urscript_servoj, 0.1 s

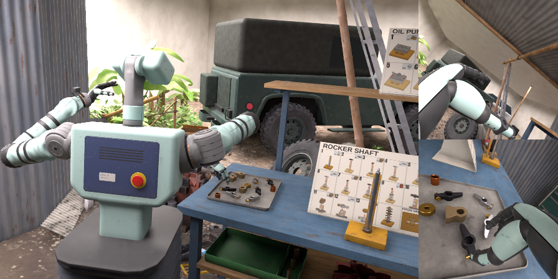R joints 97 48 -103 96 -137 130 -19, 474 -256 58, 28 -27 -92, -70 -71 0, 29, tips 13 11 104, 13 68 105, 5 37 62. L joints 24 65 12 120 108 -19 63, 483 255 430, 22 -96 15, -89 -26 -37, 81, tips 13 10 103, 18 -89 104, 3 -89 105. Torso joints 239. Base. Camera -983 -385 633, 96 13 -26, 15 -99 5
servoj([1.6960, 0.8347, -1.7970, 1.6766, -2.3887, 2.2759, -0.3294]) # right
rq_move(164) # right
set_thumb([0.013, 0.011, 0.104]) # right
set_index([0.013, 0.068, 0.105]) # right
set_middle([0.005, 0.037, 0.062]) # right
servoj([0.4131, 1.1385, 0.2082, 2.0860, 1.8885, -0.3287, 1.0930]) # left
rq_move(0) # left
set_thumb([0.013, 0.010, 0.103]) # left
set_index([0.018, -0.089, 0.104]) # left
set_middle([0.003, -0.089, 0.105]) # left
set_torso([0.239])
set_base([0.000, 0.000, 0.0000])

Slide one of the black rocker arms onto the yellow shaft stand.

servoj([1.6904, 0.8370, -1.7984, 1.6712, -2.3900, 2.2691, -0.3323]) # right
rq_move(166) # right
set_thumb([0.013, 0.013, 0.104]) # right
set_index([0.013, 0.066, 0.105]) # right
set_base([0.000, 0.000, 0.0001])
